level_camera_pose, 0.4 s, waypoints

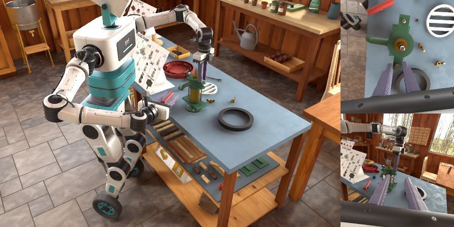R -5 700 1087, 46 14 88, 89 0 -46, 40. L 167 811 1432, -1 100 0, 65 0 76, 26. Base. Camera 1037, -1 59 81, 100 1 0
R499675522546514588589500454040 L542703608499600500565500576026 B500500500

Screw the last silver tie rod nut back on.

R499675522546515588589499454040 L540684614499600500553501585030
